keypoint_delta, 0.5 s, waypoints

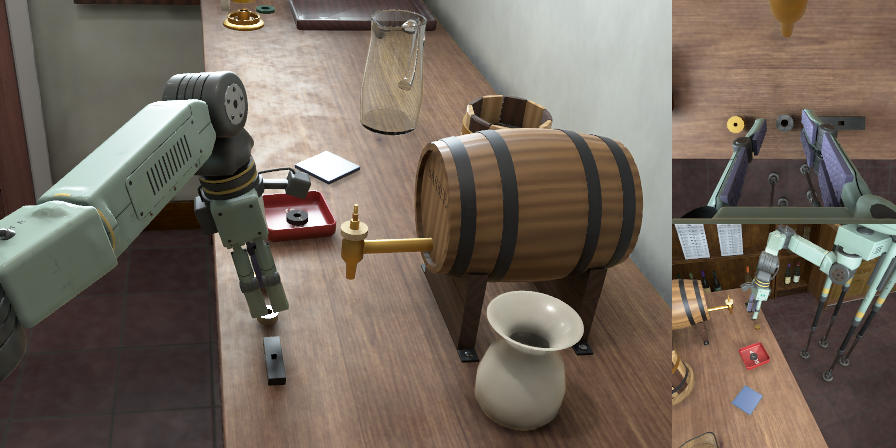R -52 588 806, 26 96 4, 15 0 -99, 44. Camera 637, 3 52 85, 100 -6 0

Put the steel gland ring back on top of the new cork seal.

R500524499
